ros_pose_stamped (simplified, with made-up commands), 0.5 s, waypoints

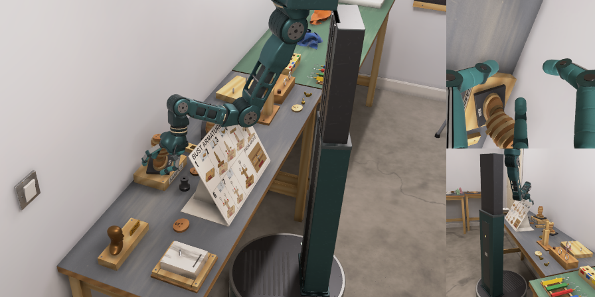R 525 216 178, 61 4 -79, 74 -38 55, 68, tips 0 -42 153, 37 21 153, -37 21 153. Base. Camera 183 1816 1409, 5 -81 -58, -100 -6 0
pose: {position: {x: 0.5247, y: 0.2160, z: 0.1775}, orientation: {x: 0.783, y: 0.531, z: 0.280, w: 0.164}}
gripper: {position: 0.0678}
thumb: {thumb_x: 0.0000, thumb_y: -0.0420, thumb_z: 0.1528}
index: {index_x: 0.0365, index_y: 0.0211, index_z: 0.1525}
middle: {middle_x: -0.0367, middle_y: 0.0212, middle_z: 0.1525}
base: {forward: 0.0000, left: 0.0000, turn_left: 0.000}

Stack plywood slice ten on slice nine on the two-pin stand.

pose: {position: {x: 0.5461, y: 0.2780, z: 0.1459}, orientation: {x: 0.562, y: 0.772, z: 0.211, w: 0.209}}
gripper: {position: 0.0682}
thumb: {thumb_x: 0.0000, thumb_y: -0.0418, thumb_z: 0.1528}
index: {index_x: 0.0366, index_y: 0.0211, index_z: 0.1525}
middle: {middle_x: -0.0369, middle_y: 0.0214, middle_z: 0.1525}
base: {forward: -0.0002, left: 0.0000, turn_left: 0.000}
